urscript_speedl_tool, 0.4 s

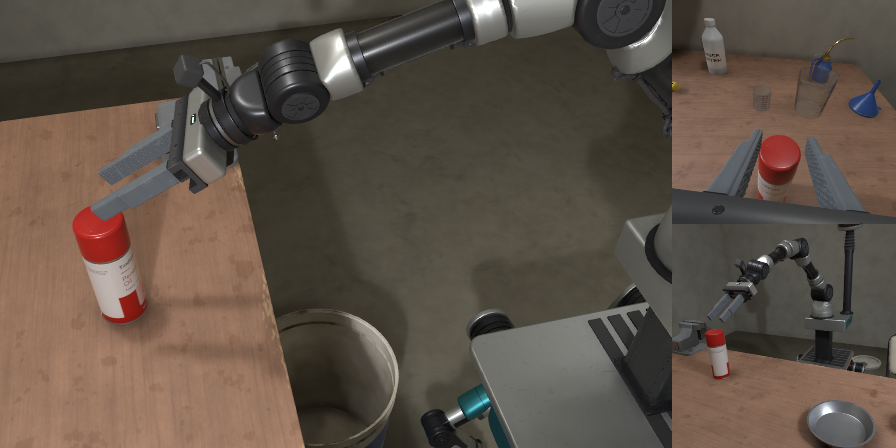R -277 605 674, -85 53 -7, -9 0 100, 55. Camera 827, 0 70 71, 100 0 0

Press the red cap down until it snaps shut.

speedl(in_tool([0.006, 0.000, -0.167, 0.00, 0.01, 0.00]), a=5)
rq_move(0)
